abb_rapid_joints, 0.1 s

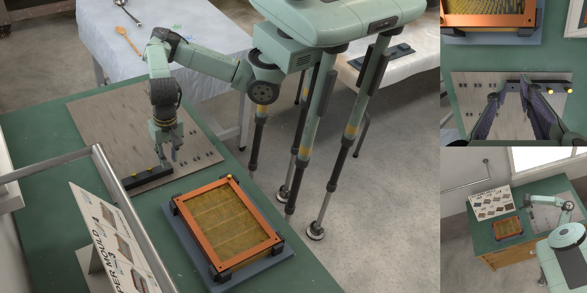R joints 43 106 -72 110 -68 101 -18, 642 114 112, -1 0 -100, 100 0 -1, 25. Torso joints 571. Base. Camera 963 899 990, -38 -60 -70, -86 50 4
MoveAbsJ [42.8,106.0,-72.3,109.7,-68.2,100.8,-18.5], vmax, fine, tool0;
g_MoveTo 25.3;
Set_torso [570.8];
Set_base [0.0,0.0,0.0];

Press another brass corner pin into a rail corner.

MoveAbsJ [44.5,104.8,-73.8,105.2,-71.2,101.3,-25.3], vmax, fine, tool0;
Set_base [-0.1,0.2,0.0];
